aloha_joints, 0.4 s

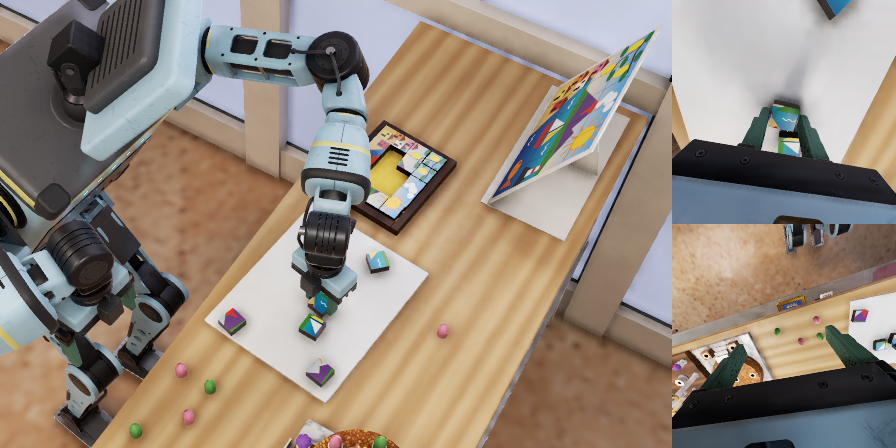R joints 152 58 -91 127 -59 101 -109, 357 -244 224, 0 0 -100, 0 100 0, 110. L joints 134 22 -113 90 -75 74 147, 536 96 31, -1 0 -100, 99 -12 -1, 39. Torso joints 379. Base. Camera 1023 -700 1579, -29 50 -81, 82 57 5
[2.336, 0.377, -1.964, 1.573, -1.312, 1.287, 2.560, 0.36, 2.659, 1.016, -1.590, 2.215, -1.035, 1.758, -1.894, 1.00, 0.379, 0.000, 0.000, 0.000]

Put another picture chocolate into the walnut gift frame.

[2.344, 0.379, -1.958, 1.574, -1.305, 1.297, 2.559, 0.28, 2.659, 1.016, -1.590, 2.215, -1.035, 1.758, -1.894, 1.00, 0.379, 0.000, 0.000, 0.000]
